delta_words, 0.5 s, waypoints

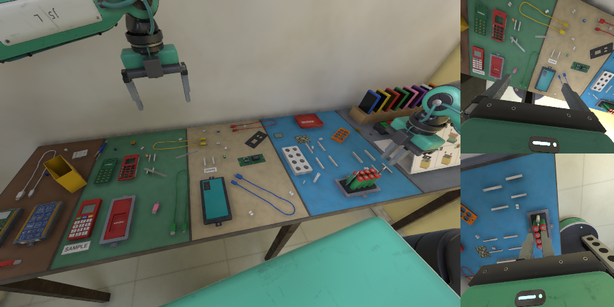R 503 416 370, 0 100 1, 19 1 -98, 17. L -173 239 415, 0 100 0, 94 0 33, 110. Base. Camera 559, 0 73 69, 100 0 0

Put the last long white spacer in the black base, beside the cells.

R left 182 down 39 away 10 tipaway 0 open 3 L right 0 B500500500
